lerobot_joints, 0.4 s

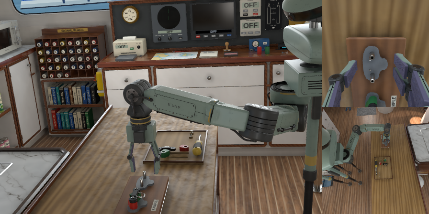R joints -68 105 79 89 75 101 73, 724 201 84, 0 0 -100, -99 11 0, 65. Torso joints 619. Base. Camera 584 1419 685, 6 -95 -31, -100 -4 -7
{"j1.pos": -68.0, "j2.pos": 104.8, "j3.pos": 79.4, "j4.pos": 88.7, "j5.pos": 75.3, "j6.pos": 100.8, "j7.pos": 73.0, "grip.pos": 54, "t1.pos": 618.9, "forward.pos": 0.0, "left.pos": 0.0, "turn_left.pos": 0.0}

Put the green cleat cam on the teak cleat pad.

{"j1.pos": -64.1, "j2.pos": 105.7, "j3.pos": 75.8, "j4.pos": 99.5, "j5.pos": 71.9, "j6.pos": 101.1, "j7.pos": 73.8, "grip.pos": 54, "t1.pos": 618.8, "forward.pos": -0.2, "left.pos": 0.0, "turn_left.pos": 0.0}
